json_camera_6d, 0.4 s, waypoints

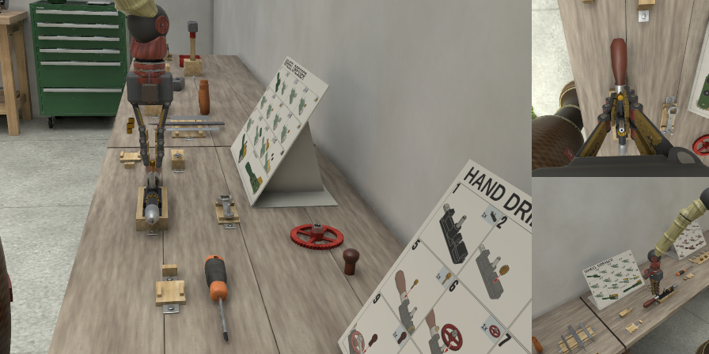R -244 -44 1220, -4 94 33, 98 -3 18, 11. Base. Camera 1255, 4 -94 -34
{"arm": {"position": [-0.244, -0.044, 1.220], "rotation": [-0.178, -0.327, 0.928, 0.983, -0.025, 0.180], "gripper": 0.011}, "base": [0.000, 0.000, 0.000]}

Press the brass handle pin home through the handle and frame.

{"arm": {"position": [-0.244, -0.038, 1.222], "rotation": [-0.177, -0.337, 0.924, 0.983, -0.025, 0.180], "gripper": 0.000}, "base": [0.000, 0.000, 0.000]}
